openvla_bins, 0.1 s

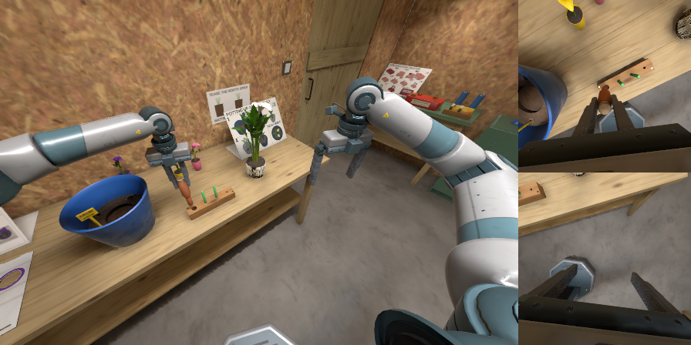R 241 15 574, 0 75 66, 97 -15 17, 128. L -298 44 670, 0 74 67, 96 -20 22, 32. Base. Camera 676, 0 -75 -67

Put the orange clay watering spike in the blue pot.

128 128 128 128 128 128 255 117 116 118 128 125 126 45 128 128 128
